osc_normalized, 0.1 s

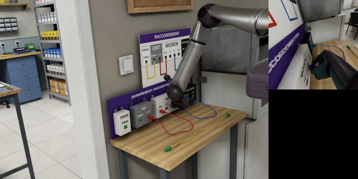R 642 -133 65, 71 -18 -68, -25 -97 -1, 0, tips 12 42 122, 15 64 126, 6 45 63, -10 43 56, -22 42 51. Base. Camera -172 893 522, 71 -65 -26, -69 -72 -8

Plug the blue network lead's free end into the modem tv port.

[-0.010, 0.001, -0.003, 0.000, 0.000, 0.000, 1.00, 0.000, 0.000, 0.000, 0.000, 0.000, 0.000, 0.000, 0.000, 0.000, 0.000, 0.000, 0.000, 0.000, 0.000, 0.000, 0.000, 0.000, 0.000]
